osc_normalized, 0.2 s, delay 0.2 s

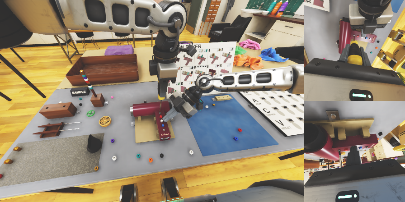R 356 -106 74, -17 68 -71, -97 -25 -1, 0. L 397 -86 205, 1 0 -100, -100 1 -1, 29. Base. Head -8 47. Camera 118 -11 455, 68 -9 -73, -13 -99 0

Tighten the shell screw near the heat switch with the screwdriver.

[0.000, 0.000, 0.000, 0.000, 0.000, 0.000, 1.00, 0.009, -0.002, 0.000, 0.000, 0.004, -0.480, 0.65, 0.000, 0.000, 0.000, 0.000, 0.000]
